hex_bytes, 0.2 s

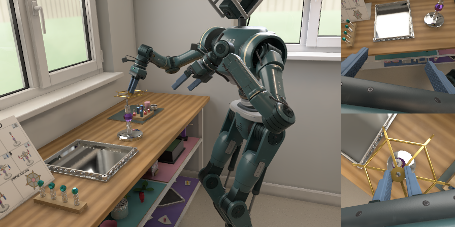R -216 412 1550, -40 90 -20, -43 1 90, 25. L 39 305 1170, -69 68 23, 53 27 80, 110. Base. Camera 660, -1 33 94, 100 3 0

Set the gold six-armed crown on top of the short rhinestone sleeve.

8057AC82C81B81F7D6FFF800800800800800800000800800800
